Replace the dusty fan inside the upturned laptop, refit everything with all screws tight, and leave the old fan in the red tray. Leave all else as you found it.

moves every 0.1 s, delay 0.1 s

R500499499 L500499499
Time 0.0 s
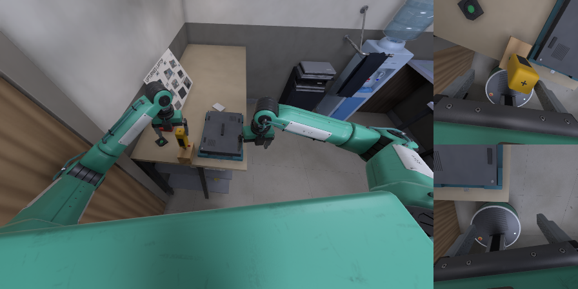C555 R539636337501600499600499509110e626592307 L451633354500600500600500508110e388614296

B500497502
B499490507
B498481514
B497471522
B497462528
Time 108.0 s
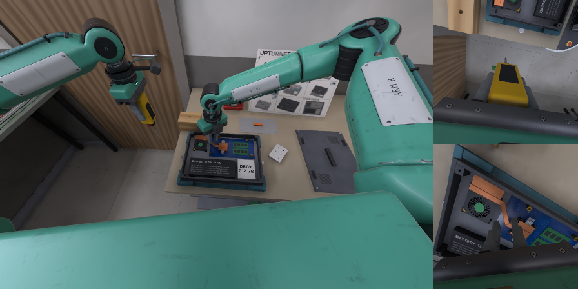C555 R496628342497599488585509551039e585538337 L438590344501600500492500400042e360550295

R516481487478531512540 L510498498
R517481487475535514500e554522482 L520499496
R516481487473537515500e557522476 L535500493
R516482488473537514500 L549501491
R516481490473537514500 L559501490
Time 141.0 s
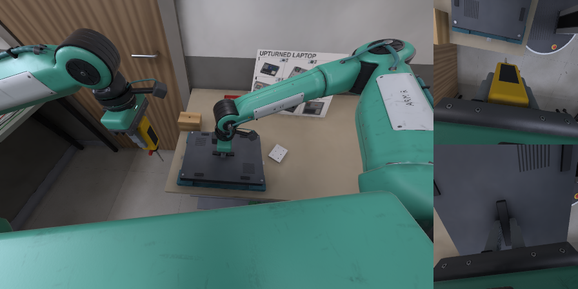C555 R507629327500600500491500400016e594546336 L448585314502600500492500400042e358548294

hold
hold
R503499496
R505499494
R502499498e500498500
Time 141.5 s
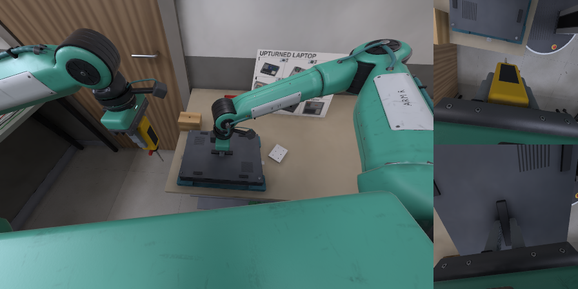C555 R506630327500600500491500400016e594546335 L449585314502600500492500400042e359548294

R498499501e496498501
R499500501e497500500
R501500499
R501500498
R500501498
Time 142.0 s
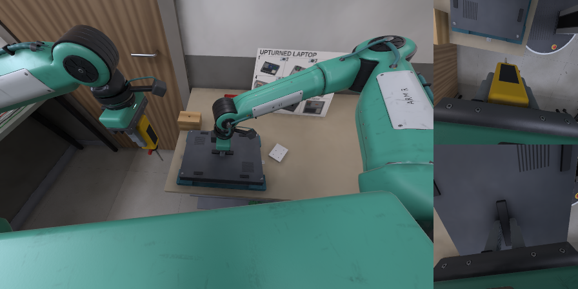C555 R506629328500600500491500400016e593544336 L448584314502600500492500400042e359548294

hold
hold
R500501499500500500515 L506500496
R501500499 L513501493
R501494499 L524503489
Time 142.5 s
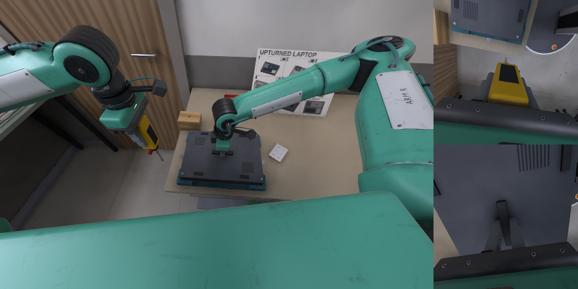C555 R506629328501600500491500400029e593544336 L450585313502600500492500400042e360548296

R504487499 L533504485
R518485501 L532503485
R534486503500500500540 L525502488
R550489504500500500540 L517501492
R562491505500500500540e561495465 L509500495
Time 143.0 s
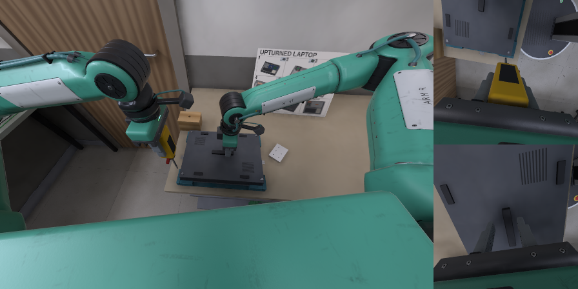C555 R516623328501600500491500400062e608541328 L464587307502600500491500400042e372547308

R567492506500500500539e565497456
R567494506e561502451 L501498498
R568495506e555506447
R568495506e551508443
R568495506e543511442
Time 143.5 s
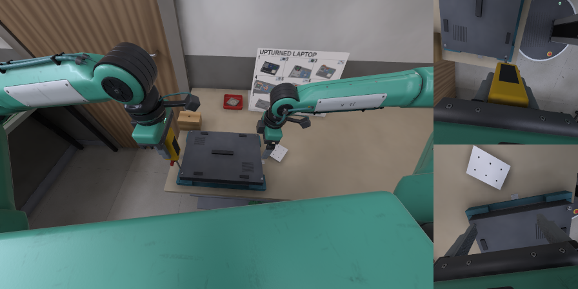C555 R549620331500600500491500400110e635541306 L466587306502600500492500400042e373547308

R568495507e537513442
R567494507
R565495506501500498500
R554496505
R542496504
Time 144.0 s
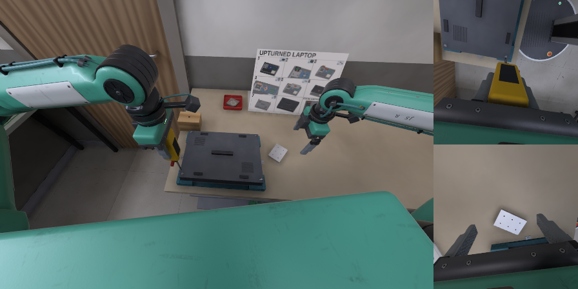C555 R589618335500600500491500400110e656551269 L466588306502600500492500400042e372547308

R526497503
R513498501
R504498500
hold
hold
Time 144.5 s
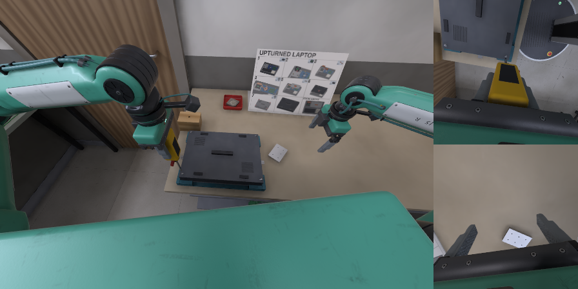C555 R599618336500600500491500400110e657553264 L465588306502600500492500400042e372547308

hold
hold
R498499499
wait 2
R499498499
hold
L499499499
L499504499500500501500
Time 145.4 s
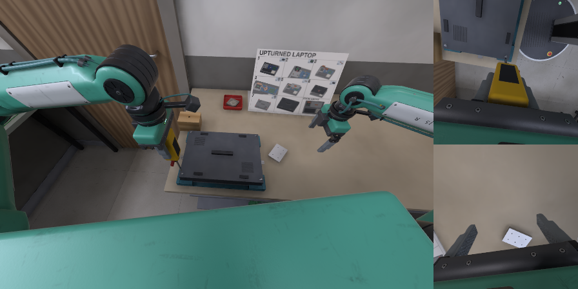C555 R599617336501600500491500400110e657552264 L466588306502600500492500400042e372547308

L499509498500499501500
L499513498
L498514498
L498512499
L499509499
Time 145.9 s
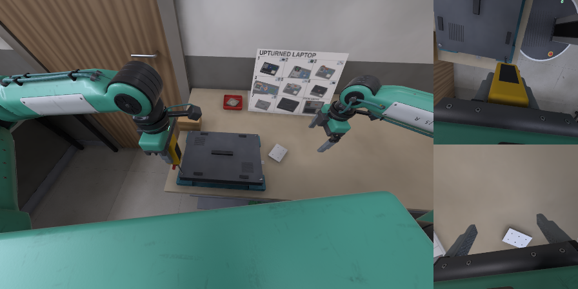C555 R599617336501600500491500400110e657552264 L465594306501600500492500400042e372551309

L499508499
hold
hold
hold
hold
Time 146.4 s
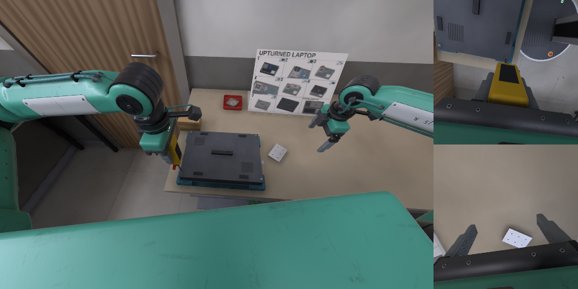C555 R599618336501600500491500400110e657552265 L465595306501600500492500400042e372551309

hold
hold
hold
hold
hold
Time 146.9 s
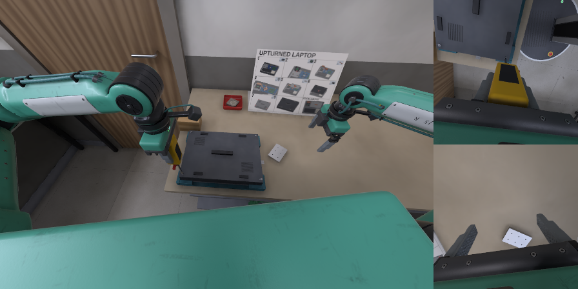C555 R599618336501600500491500400110e657552265 L465595306501600500492500400042e372551309

hold
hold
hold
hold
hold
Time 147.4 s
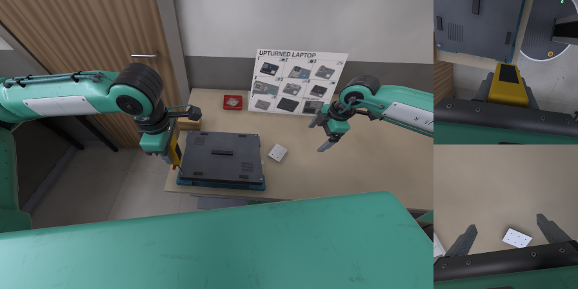C555 R599618336501600500491500400110e657552265 L465595306501600500492500400042e372552309

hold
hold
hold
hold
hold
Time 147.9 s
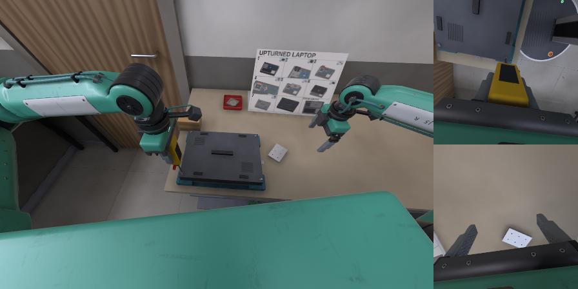C555 R599617336501600500491500400110e657552265 L465595306501600500492500400042e372552309

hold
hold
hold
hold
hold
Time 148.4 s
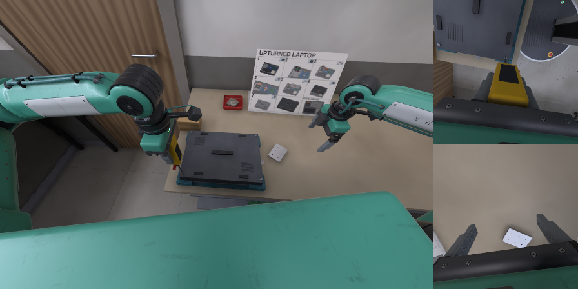C555 R599617336501600500491500400110e657552265 L465595306501600500493500400042e372552309

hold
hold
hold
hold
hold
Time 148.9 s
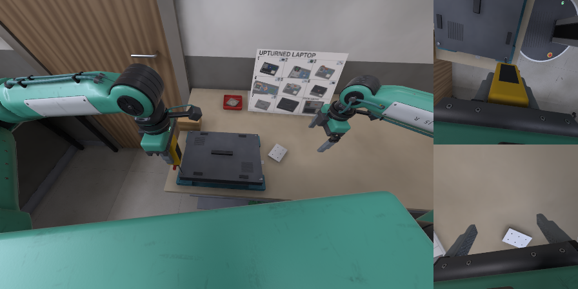C555 R599617336501600500491500400110e657552265 L465595306501600500495500400042e372552309

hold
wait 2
L499501499500500500500
L499497499500498500500
L500491498500498500500
L503486498
